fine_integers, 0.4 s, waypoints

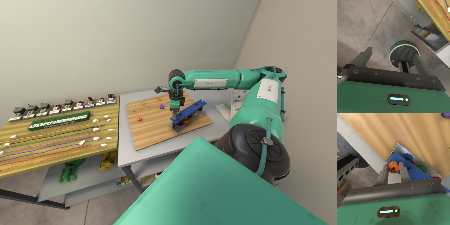R 395 -397 136, 0 0 -100, 62 -79 0, 28. L 535 299 267, 0 0 -100, 0 -100 0, 110. Base. Head -46 44. Camera 112 -59 579, 50 -51 -70, -72 -70 0
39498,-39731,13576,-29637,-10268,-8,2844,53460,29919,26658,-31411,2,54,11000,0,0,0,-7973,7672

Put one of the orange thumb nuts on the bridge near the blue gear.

39488,-39714,12322,-29641,-10275,-40,1879,53444,29921,26672,-31416,-1,32,11000,2,1,-3,-7967,7671
